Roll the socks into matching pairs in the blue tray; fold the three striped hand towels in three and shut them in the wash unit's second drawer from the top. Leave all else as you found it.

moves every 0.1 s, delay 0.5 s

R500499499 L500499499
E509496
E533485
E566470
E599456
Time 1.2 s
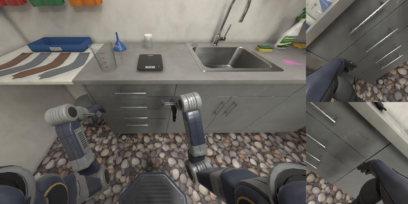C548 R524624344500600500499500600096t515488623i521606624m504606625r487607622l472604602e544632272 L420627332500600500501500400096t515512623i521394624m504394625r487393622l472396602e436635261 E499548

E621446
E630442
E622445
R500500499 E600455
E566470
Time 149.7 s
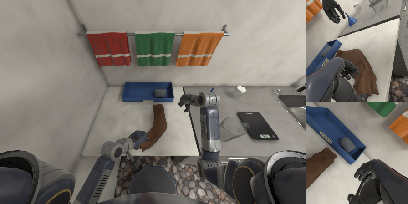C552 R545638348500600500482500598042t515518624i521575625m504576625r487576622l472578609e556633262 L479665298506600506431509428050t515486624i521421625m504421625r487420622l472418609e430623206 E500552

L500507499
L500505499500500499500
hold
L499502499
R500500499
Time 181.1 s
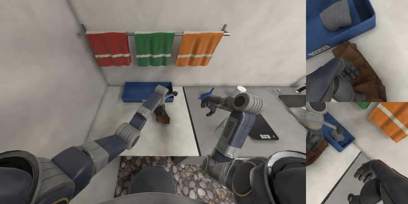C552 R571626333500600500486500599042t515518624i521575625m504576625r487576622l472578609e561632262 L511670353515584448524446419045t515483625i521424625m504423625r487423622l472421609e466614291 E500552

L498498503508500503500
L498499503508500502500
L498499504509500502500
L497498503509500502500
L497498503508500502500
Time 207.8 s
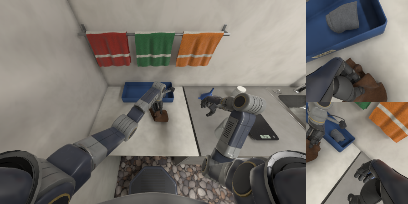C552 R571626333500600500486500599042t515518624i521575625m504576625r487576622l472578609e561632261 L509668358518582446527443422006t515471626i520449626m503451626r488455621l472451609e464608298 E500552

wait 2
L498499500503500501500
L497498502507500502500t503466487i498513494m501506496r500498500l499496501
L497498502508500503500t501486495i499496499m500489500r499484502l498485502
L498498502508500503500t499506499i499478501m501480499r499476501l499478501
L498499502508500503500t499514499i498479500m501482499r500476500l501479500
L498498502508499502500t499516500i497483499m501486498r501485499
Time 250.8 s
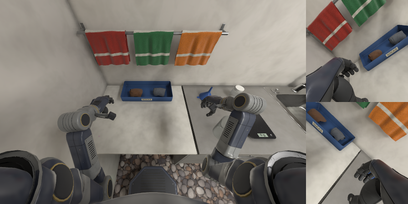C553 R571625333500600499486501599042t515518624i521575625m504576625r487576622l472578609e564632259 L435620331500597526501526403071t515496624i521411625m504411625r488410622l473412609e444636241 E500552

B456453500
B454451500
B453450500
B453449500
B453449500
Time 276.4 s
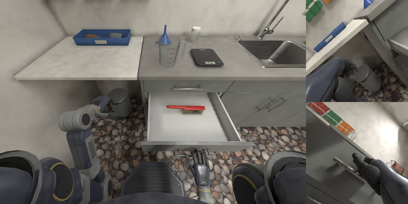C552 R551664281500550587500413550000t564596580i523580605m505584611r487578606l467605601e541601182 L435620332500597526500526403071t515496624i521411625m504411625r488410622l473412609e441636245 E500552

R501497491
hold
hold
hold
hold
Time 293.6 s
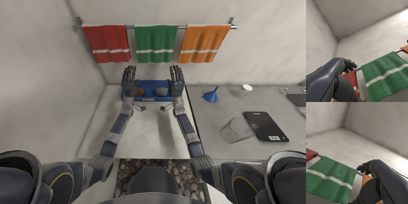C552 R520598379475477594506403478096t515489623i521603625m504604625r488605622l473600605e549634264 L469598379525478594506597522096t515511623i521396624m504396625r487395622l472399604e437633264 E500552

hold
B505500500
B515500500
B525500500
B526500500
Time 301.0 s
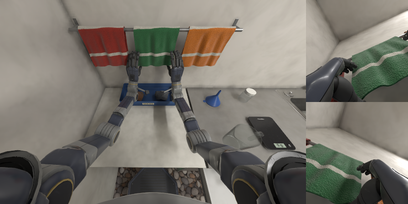C552 R521586399476466591509406467096t515489623i521603625m504604625r488605622l473600605e547622288 L473589403524466591509594533096t515511623i521396624m504396625r487395622l472399604e443617294 E500552

R499499497t500512500i500492499m500488500r500489500l500496500 L500498497t500488500i500511500m500512500r500511500
R499500496499500499500t500507500i500489500m500489500r500489500l500497499 L500499495499500500500t500493500i500506500m500511500r500511500l500506500
Rt500505500i500490500m500495500r500496500l500498500 L500500494t500495500i500504500m500505500r500505500
R500500496499500500500t500503500i500495500m500497500r500495500l500498500 L501500494t500497500m500503500r500505500
R500500496499500500500i500499500r500493500l500496500 L501500495499500501500t500490499i500506500m500502500r500507500l500505500
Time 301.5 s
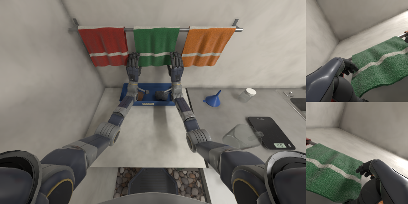C552 R521587399476466591509406467076t515502625i521592626m504594625r488595622l472589609e547621288 L473589403524466591509594533075t515498625i521410625m504406625r488405622l472408608e443617294 E500552

R500501497498500500500t501512498i500495499m500496499r500493500l500495500 L501500496498500501500t501478497i499512499m500506499r500507500l500505500
R499501497t500503500i500498500m500499500r500497500l500497500 L500500495498500500500t502475495i499515498m500508499r500507500l500506500
R499501496499500499500t500498500i500499500r500503500l500503500 L500501495498500500500t501486497m500508499r500507500l500507500
R500501496498500499500i500502501 L500501495t500498500m500506500r500509500l500509500
R500501497t500497500i500501500 L500500495499500501500t499505502i500501500m500505500r500508500l500508500
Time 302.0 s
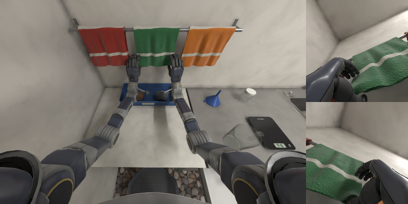C552 R521587398475467591508406468053t515512625i521580626m504581625r488583622l473582609e547623287 L473589402524467591509594532053t515488625i521420625m504419625r488418622l472418609e442618292 E500552

R500501497498500500500 L500501495498500501500t499507502i500500501r500506500l500506500
R500500496 L500500496r500504500l500504500
R500500496499500499500 L500499495499500500500t499504501r500503500l500503500
R500499496499500499500 L500499495498500500500t500503501i501499501m500500501
R500499497 Lt500503501
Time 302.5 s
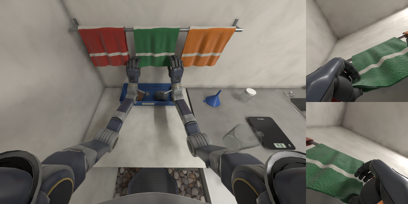C552 R520588397475471592508404472048t515515624i521579626m504579625r488579622l472581609e548624284 L474590400524470592508595529017t516464621i520436623m504429624r488430622l472428609e441621289 E500552

R500499498499500500500 Lm500501501r500501500l500501500
Li500501500m500501500r500501500
Lr500502500l500501500
Lm500501500l500501500
Rt500503500i500497500m500498500r500497500l500498500 L500499498t500499500
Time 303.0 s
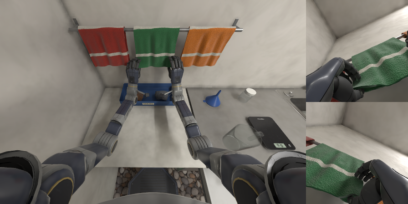C552 R520589396475474593507404475050t515514624i521579625m504579625r488580622l472582609e548626281 L474590398525474593507597525024t515472623i521435625m504432625r488438622l472436609e440624285 E500552

R500500499t500506500i500495500m500495500r500495500l500495500 L500500498t501490498i500505499m500503499
R500502500i500495500r500495500 L500502498t502480494i499511497m500506498
R500502500t500504500i500495500m500495500r500495500l500495500 L500503499t503471489i499515495m500509497r500501500l500501500
R499501500t500504500i500495500m500495500r500495500l500495500 L501502499499500501500t502478491i499512496r500502500l500502500
R499501500i500495500m500495500r500494500l500495500 L501501499i500511496m501505499r500503500l500503500
R500501499499500500500t500504500i500495500m500495500r500494500l500495500 Lt502484493i500513495m501504499r500503500l500503500
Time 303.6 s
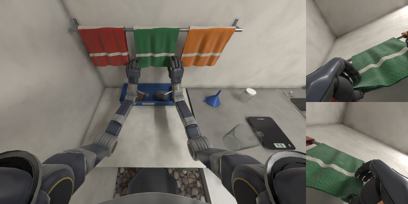C552 R520589396475474593507403475047t515516624i521577625m504578625r488579622l472581609e548626281 L474590398525474593507596525023t515473624i521436625m504434625r488440622l472437609e440624285 E500552

R500501499t500504500i500495500m500495500r500494500l500495500 L500501498t502483492m500504499r500503500l501503500
R500501499t500504500i500495500m500495500r500494500l500495500 L500501498i499515495m500505499r500503500l501503500
R500501499t500504500i500495500m500495500r500494500l500495500 L500500499499500500500t501482492
Rt500504500i500495500m500495500r500494500l500495500 L500499499l500502500
R499500499499500499500t500504500i500494500m500495500r500494500l500495500 Lt501481491i499516494m500505498r500502500l500502500
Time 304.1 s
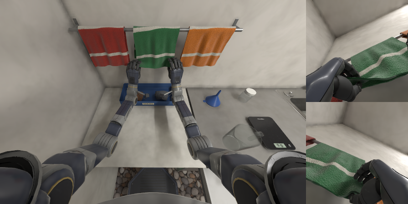C552 R520590397475474593507403475033t515522624i521570625m504570625r488571622l472573609e548626282 L474592398525475594506597524000t516457620i520442624m504442623r488442622l472439609e440624285 E500552

R499501499t500505500i500494500m500495500r500494500l500494500 L500498497t502480491i499517494m500506498l500502500
R500501499t500505500i500494500m500495500r500494500l500494500 L500498497499500500500r500502500l500502500
R500501499t500505500i500494500m500495500r500494500l501494500 Lt501479490i498517493
R500501499499500500500t500505500i500494500m500495500r500494499l501494500 Lt501478490i497518493m500506498r500502500l500502500
R500501499t500505500i500494499m500495500r500494499l500494500
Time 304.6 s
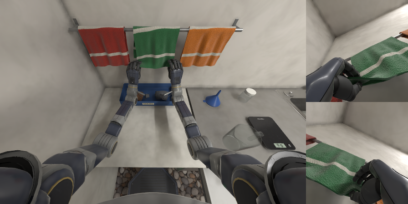C552 R520591397475475594507403476020t515527624i521562626m504563625r488561622l472565609e548626282 L474592398525476594506597524000t517457621i521442625m504444624r488445622l473443609e440624284 E500552

Rt500505500i500493498m500495500r500495500l500495500 L500498498499500500500i499519493
Rt500506499m500494499l500495500 Lt503477489i501520492m501507497r500502500l500501500
R500498498499500500500t500503499i500496499m500496499 L499499498499500501500l500501500
Rt500514496i499492497m500497498
R500498498t502525490i498486494m500494496 L500499497l500501500
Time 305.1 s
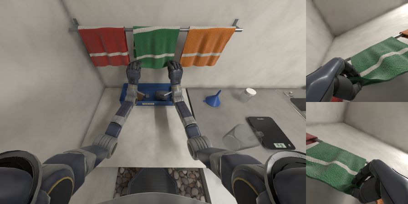C552 R520592397475477594506403478004t515534625i521554626m504555626r488552622l472556609e548626282 L474592398525477594506597523000t517457622i520443625m504445624r488448622l472446609e440625284 E500552

R500498498499500499500t504535484i497481491m501492495
L500499498499500500500
R500499499500500500500
Rt504531485
hold
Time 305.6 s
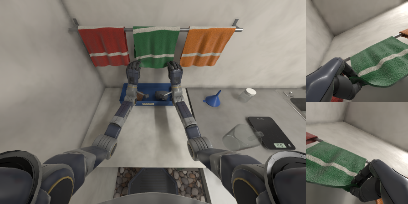C552 R520592397475478594506402479001t515535625i522552626m504550626r488547622l472549609e548626281 L474592398525478594505598521000t515457622i516443626m504446624r488450622l472448609e440625282 E500552

L500499499
R500497495499500500500 L500497496499501500500
R500492490496501499500 L500492490496501501500
R500487483492501498500 L500487483493500502500
R500482477490501497500 L500482477490500503500
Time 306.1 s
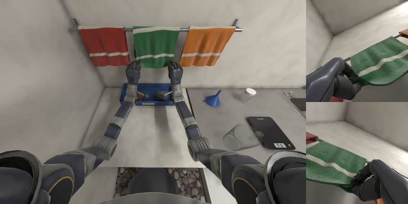C552 R520592397475479594505402480000t515539624i523552626m505551626r488547622l472549609e548626281 L474592397525479595505598520000t515457622i516443626m504446624r488450622l472449609e440626282 E500552

R500478473488501497500 L499478474488501504500
R500476473486501497500 L500476473486502504500
R499475475485501496500 L500475474485501504500
R500474477486502496500 L499474476485501504500
R500474478486501497500 L500474478486501504500
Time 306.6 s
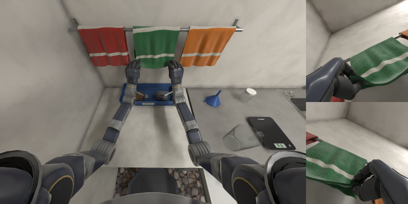C553 R520589394475486596504401486000t514539624i523552626m505551626r488547622l472549609e549629274 L474589394526485595504599514000t515457622i516443626m504446624r488451622l472449609e439628276 E500552

R500474480485499496500 L500474480486500504500
R501473481485498496500 L501474481485500505500
R501474482485498496500 L501473482485501505500
R499474483485498496500 L500473483485501504500
R499473484485498496500 L500473484485500504500
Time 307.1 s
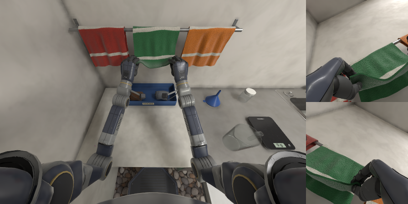C552 R520577381477512597497401512000t514539624i523552626m505551626r488547622l472549609e550633263 L474577381528513595496599488000t516457622i516443626m504446624r488451622l472449609e436633265 E500552

R499472485485499496500 L500473485485500505500
R500472486485499496500 L500472486485500505500
R500473488485498496500 L500473488486500505500t503476488
R500475490486498496500 L501475490487500504500
R500479491489499497500 L500479492489500503500
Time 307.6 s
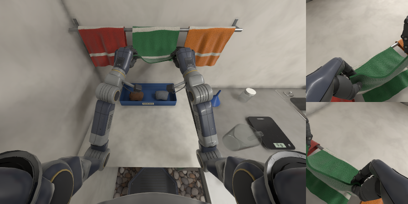C552 R520564371477540589490408539000t514539624i523551626m505551625r488547622l472549609e558629274 L474564371527540588488592461000t516458622i516443626m504446624r488451622l472449609e432629275 E500552

R500484493492499498500 L500484493491500503500
R500490496494499498500 L500490495494500502500
R500495497 L500495497
hold
hold
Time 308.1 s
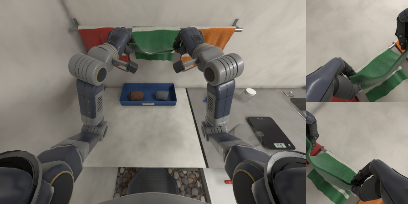C552 R520550364478564574482423561000t514539624i523551626m505551625r488547622l472549609e563610299 L474550364523564574482577439000t516458622i516444626m504446624r488451622l472449609e430610299 E500552

L500500499
hold
L500500499
L500501499
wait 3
B497500500
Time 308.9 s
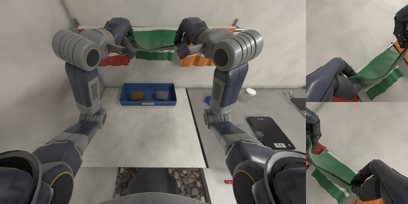C552 R520546362479571568479429568000t514539624i523551626m505551625r488547622l472549609e564601306 L474546362521571568479571432000t516458622i516444626m504447624r488451622l472449609e430601307 E500552

B486500500
L500498497 B471499500
B457499500
B448499500
B443499500
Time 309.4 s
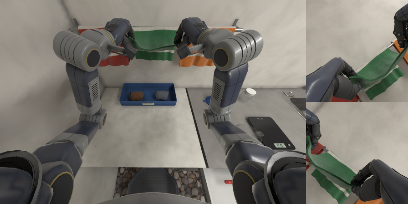C552 R520546362479571568479429568000t514539624i523551626m505551625r488547622l472549609e564601306 L474547362521571568479571432000t516458622i516444626m504447624r488451622l472449609e430601306 E500552

B443498500
B448499500
R500503506 B457499500
B470499500
B484499500
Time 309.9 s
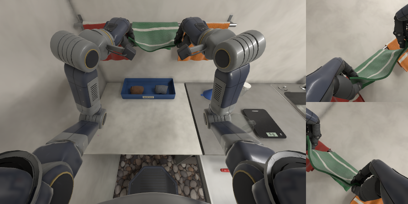C553 R520546361479570568479429567000t514539624i523551626m505551625r488547622l472549609e563600309 L474546361521570568479571433000t516458622i516444626m504447624r488451622l472449609e430601309 E500552

hold
hold
hold
hold
hold
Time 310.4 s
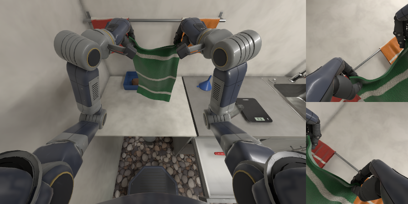C552 R520546363479571568479429567000t514539624i523551626m505551625r488547622l472549609e563601309 L474546363521570568479571433000t516458622i516444626m504447624r488451622l472449609e430601309 E500552

hold
hold
hold
R500500501
hold
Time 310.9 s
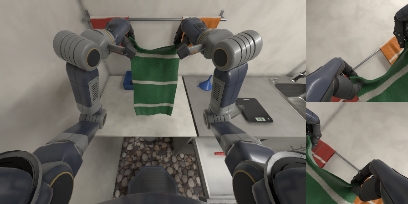C553 R520546362479571567479429568000t514539624i523551626m505551625r488547622l472549609e564601305 L474547362521571568479571432000t516458622i516444626m504447624r488451622l472449609e430601306 E500552

hold
hold
R500499497 L500498497
hold
hold
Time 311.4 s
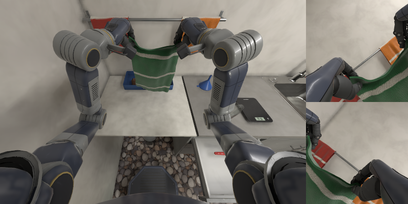C552 R520546362479571568479429568000t514539624i523551626m505551625r488547622l472549609e563601306 L474546362521571568479571432000t516458622i516444626m504447624r488451622l472449609e430601306 E500552

hold
hold
hold
hold
hold
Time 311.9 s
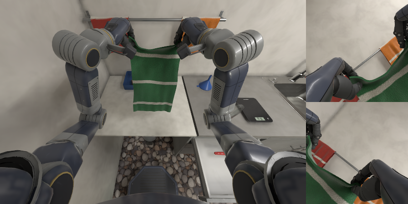C552 R520546362479571568479429567000t514539624i523551626m505551625r488547622l472549609e563601306 L474546362521571568479571432000t516458622i516444626m504447624r488451622l472449609e430601307 E500552

hold
hold
hold
hold
hold
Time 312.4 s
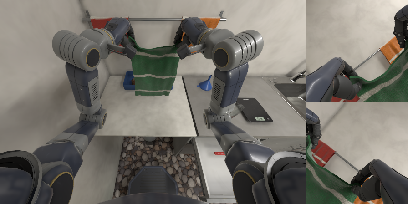C552 R520546362479571568479429568000t514539624i523551626m505551625r488547622l472549609e564601306 L474546362521571568479571432000t516458622i516444626m504447624r488451622l472449609e430601307 E500552

hold
hold
hold
hold
hold
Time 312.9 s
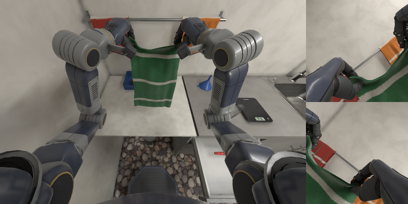C552 R520546362479571568479429568000t514539624i523551626m505551625r488547622l472549609e563601306 L474546362521571568479571432000t516458622i516444626m504447624r488451622l472449609e430601307 E500552

hold
hold
hold
hold
hold
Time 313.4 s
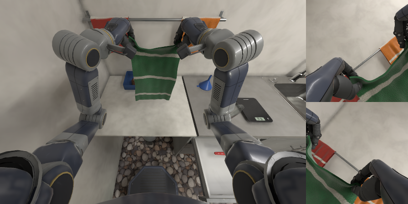C552 R520546362479571568479429568000t514539624i523551626m505551625r488547622l472549609e563601306 L474546362521571568479571432000t516458622i516444626m504447624r488451622l472449609e430601307 E500552

hold
hold
hold
hold
hold
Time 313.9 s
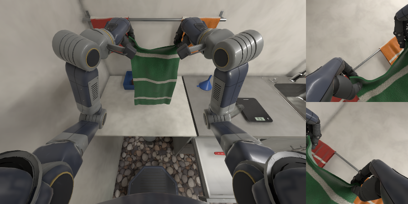C552 R520546362479571568479429568000t514539624i523551626m505551625r488547622l472549609e563601306 L474546362521571568479571432000t516458622i516444626m504447624r488451622l472449609e430601307 E500552

hold
hold
hold
hold
hold
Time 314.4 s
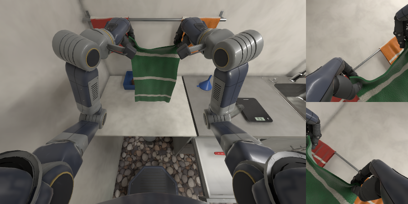C552 R520546362479571568479429568000t514539624i523551626m505551625r488547622l472549609e563601306 L474546362521571568479571432000t516458622i516444626m504447624r488451622l472449609e430601307 E500552

hold
hold
hold
hold
hold
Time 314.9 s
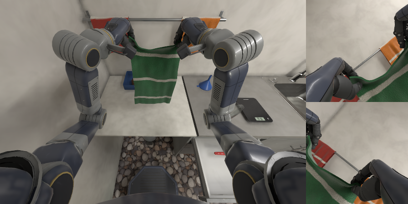C552 R520546362479571568479429568000t514539624i523551626m505551625r488547622l472549609e563601306 L474546362521571568479571432000t516458622i516444626m504447624r488451622l472449609e430601307 E500552

hold
hold
hold
hold
hold
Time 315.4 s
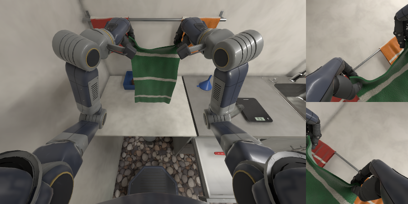C552 R520546362479571568479429568000t514539624i523551626m505551625r488547622l472549609e563601306 L474546362521571568479571432000t516458622i516444626m504447624r488451622l472449609e430601307 E500552

hold
hold
hold
hold
hold
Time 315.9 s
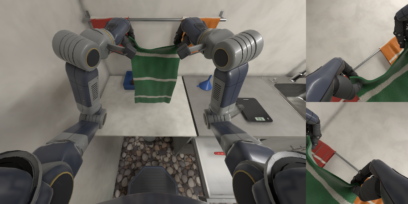C552 R520546362479571568479429568000t514539624i523551626m505551625r488547622l472549609e563601306 L474546362521571568479571432000t516458622i516444626m504447624r488451622l472449609e430601307 E500552

hold
hold
hold
hold
hold
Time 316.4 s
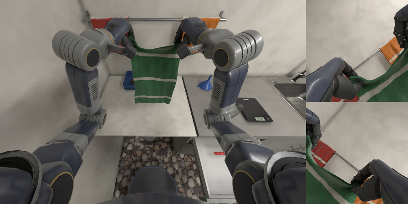C552 R520546362479571568479429568000t514539624i523551626m505551625r488547622l472549609e563601306 L474546362521571568479571432000t516458622i516444626m504447624r488451622l472449609e430601307 E500552

hold
hold
hold
hold
hold
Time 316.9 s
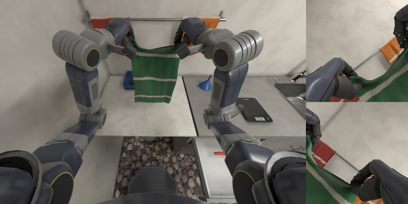C552 R520546362479571568479429568000t514539624i523551626m505551625r488547622l472549609e563601306 L474546362521571568479571432000t516458622i516444626m504447624r488451622l472449609e430601307 E500552

hold
hold
hold
hold
hold
